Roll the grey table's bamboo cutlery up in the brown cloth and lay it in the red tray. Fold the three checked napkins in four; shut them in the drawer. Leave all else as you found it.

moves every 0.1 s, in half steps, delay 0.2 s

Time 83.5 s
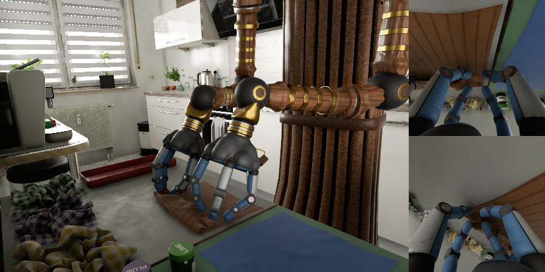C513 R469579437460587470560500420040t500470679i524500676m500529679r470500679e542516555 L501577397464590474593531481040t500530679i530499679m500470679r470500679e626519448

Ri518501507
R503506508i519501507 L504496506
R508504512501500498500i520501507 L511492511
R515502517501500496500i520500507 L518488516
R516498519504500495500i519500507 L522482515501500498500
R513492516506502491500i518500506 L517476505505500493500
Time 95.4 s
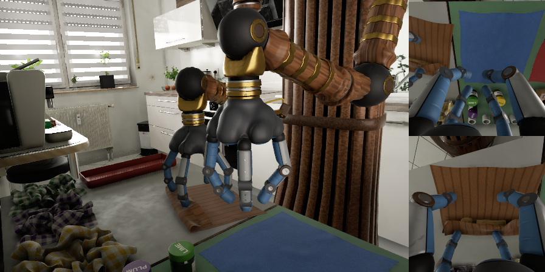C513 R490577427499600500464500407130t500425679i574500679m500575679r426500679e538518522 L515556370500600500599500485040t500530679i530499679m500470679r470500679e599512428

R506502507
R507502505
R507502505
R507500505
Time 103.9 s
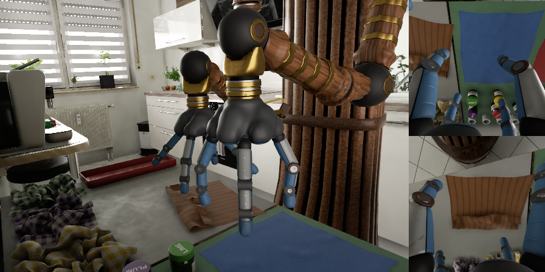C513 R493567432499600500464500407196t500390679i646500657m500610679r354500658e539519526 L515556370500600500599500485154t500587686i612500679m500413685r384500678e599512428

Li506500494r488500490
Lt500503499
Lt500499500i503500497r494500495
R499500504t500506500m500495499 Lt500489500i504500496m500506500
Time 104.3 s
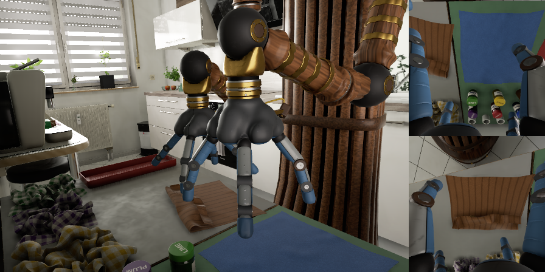C513 R493567432499600500464500407196t500390679i646500657m500610679r354500658e539519526 L515556370500600500599500485195t500612678i643500660m500390679r358500661e599512428

R500500506t500512500m500489499 L501500503500502500500t500486500m500512500
R501500509498498499500t500512500m500489500 L502500505500504500500t500488500m500512500
R503502510498496499500t500509500m500489500 L503500508500506500500t500492500m500511500
R502500512500494500500t500506500m500488500 L505500509497508501500t500494500m500511500
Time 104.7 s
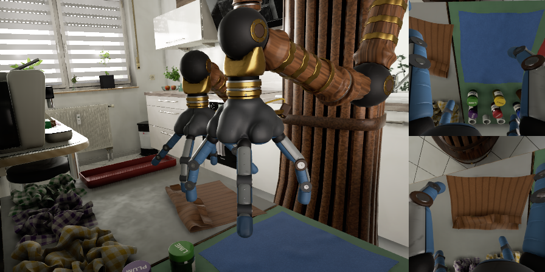C513 R493566433500600500464499407179t500401679i646500657m500599679r354500658e539519527 L515556370500600500599500484176t500598679i641500662m500402679r354500657e600513428

R503500514499492502500t500505500m500489500 L507500509497508501500t500495500m500512500
R505500515499492502500t500505500m500489500 L506500511500508500500t500495500m500512500
R505500515500494500500t500507500m500488500 L506502511500508500500t500493500m500512500
R502502516500494500500t500508500m500488500 L505502510499508502500t500492500m500512500
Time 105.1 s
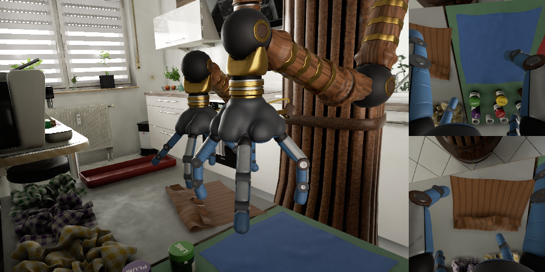C513 R494566435499600499469499405160t500408679i646500657m500587679r354500658e539519529 L516556371499600499598501478158t500591679i641500662m500414679r354500657e601513429

R503502514499492502500t500508500m500488500 L504502510499510502500t500492500m500512500
R503500514499492502500t500508500m500488500 L506500511498510499500t500492500m500512500
R503500514500494500500t500508500m500488500 L506500511498508499500t500492500m500512500
R503502514500494500500t500508500m500488500 L504502510500508500500t500492500m500512500
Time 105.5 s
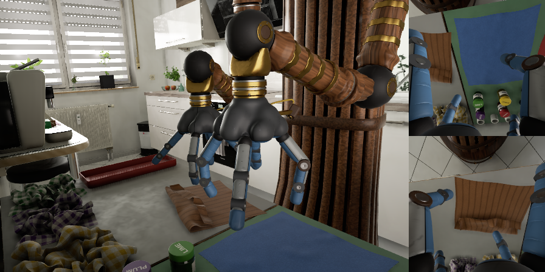C513 R495566438498600499475498403132t500419679i646500657m500571679r354500658e539519533 L518556373499600499596501470130t500580679i641500662m500430679r354500657e603514430

R503502514499494502500t500508500m500488500 L504504510500510500500t500492500m500512500
R504500512499494502500t500509500m500488500 L506502513499510502500t500490500m500512500
R504500512500492500500t500511500m500488500 L506502513499508502500t500488500m500512500
R503500514500492500500t500512500m500487500 L506502513498508499500t500488500m500512500
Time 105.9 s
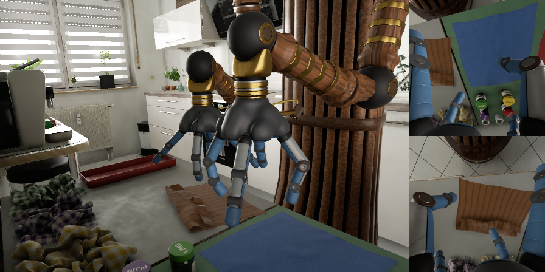C513 R495566440497600499479498402107t500430679i646500657m500557679r354500658e539519536 L519557375498600499593502464105t500569679i641500662m500445679r354500657e605515432

R503502514499494502500t500512500m500487500 L504502512498510499500t500488500m500512500
R504502512499494502500t500512500m500487500 L503502514499510502500t500488500m500513500
R504500512500492500500t500513500m500487500 L506502513499508502500t500488500m500513500
R504500510500492500500t500513500m500487500 L506502513500508500500t500488500m500513500
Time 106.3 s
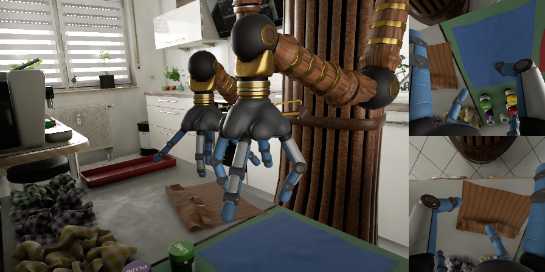C513 R496566443496600498485498401076t500445679i646500657m500541679r354500658e539518539 L520557378497600498590502457074t500553679i641500662m500459679r354500657e607515433

R504502510499494502500t500513500m500494500 L504504512500510500500t500488500m500506500
R504502512499494502500t500513499m500493499 L504504512499510502500t500488500m500506499
R504502512500492500500t500513499 L505502515499508502500t500488500
R504502510500492500500t500504500m500497499 L505502515498508499500t500494500m500502499
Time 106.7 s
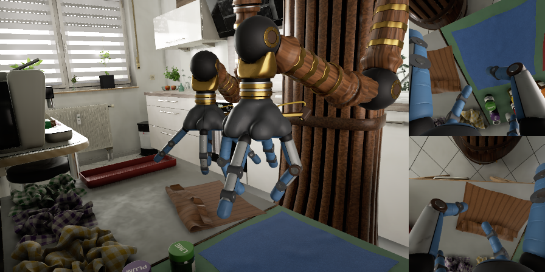C513 R497566444496600498490498401051t500460679i646500657m500531679r354500658e539518541 L521558379497600498587502451050t500540679i641500662m500470679r354500657e609516434

R504502510499494502500t500503498i498500502m500492497r501500501 L505504515498510499500t500497498i504500497m500508497r502500502
R504502510499494502500t500501500i500501500m500499500r500500499 L505504515500510500500t500498500i505500495m500501500r500501500
R504500510500492500500t500504501i500500499m500501501 L505504515499510502500t500498500i504500496m500501500r501500500
R504500510500492500500t500502501i501500499 L503504514499508502500t500493497i499500500m500507496r503500503
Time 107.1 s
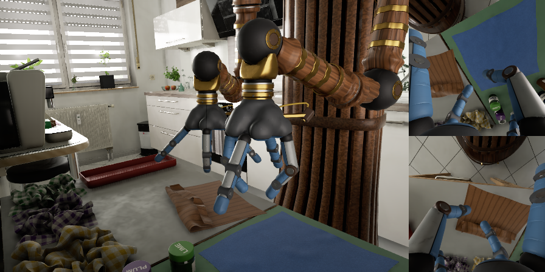C513 R498566446495600498495498400036t500469678i645500658m500524677r354500658e540518544 L522558382496600498584502445036t500531678i643500661m500475677r355500658e611516436

R504502510499494502500m500501500r497500497 L505504515500508500500t500499500i502500499m500499501r499500499
R505502509499494502500t500505498i498500502m500492497r497500497 L505504515498510499500t500499500i501500499m500501500r499500499
R503502508500492500500t500502500i500500501m500501500r495500496 L505504515497510501500t500496498i496500503m500506497r502500502
R503502508500492500500t500503499i499500501m500497499r496500496 L502504516499508502500t500500501i501500500m500497501r497500497
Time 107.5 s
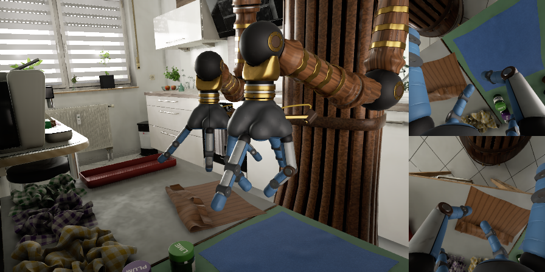C513 R499566448495600497501497400035t500471679i646500657m500526678r359500662e540518547 L523559385495600498580502440030t500527677i645500658m500477677r356500659e613517438

R505502509499494502500t500499501i501500499m500504502r495500496 L502504516500508500500t500500501i501500499m500501500r497500497
R505502509499494502500m500503501r495500496 L505504515500508500500t500496499i496500503m500505498r500499500
R505502509499492502500i503500497 L505504515499510502500t500500501i501500499m500496502r496500497
R505502509499492502500r497500497 L505504515499510502500
